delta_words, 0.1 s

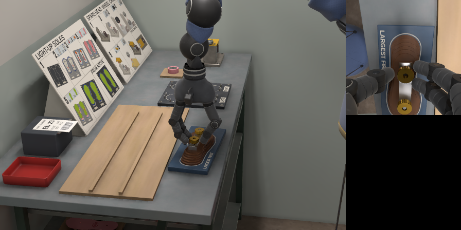R 44 710 1448, 0 100 0, -95 0 31, 28, tips 0 -26 177, 15 25 178, -15 25 178. Camera 789, -1 41 91, 100 3 0

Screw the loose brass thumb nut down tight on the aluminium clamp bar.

R down 2 away 2 ccw 12 open 1t500500500i500500500m500500500
